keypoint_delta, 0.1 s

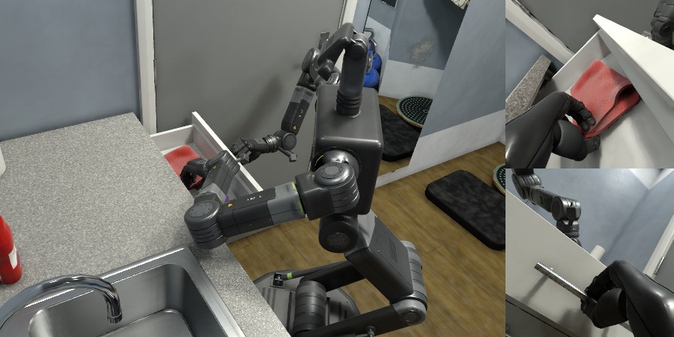R 41 1127 1381, -70 58 -43, -49 -82 -30, 0, tips 15 38 123, 20 46 123, 4 44 121, -12 46 121, -28 53 110. L -85 1139 1278, -20 98 7, 62 18 -76, 16, tips 15 -33 124, 20 -65 126, 4 -63 126, -13 -51 122, -27 -57 110. Base. Camera 1920, 6 64 77, 100 -9 0

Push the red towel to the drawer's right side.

R500493501500501501500501501t506540477i498484490m501498498r501498499l502495498 L500507499498499503504501497t500495500i501499500m500501499r500504500l500506500 B500500500
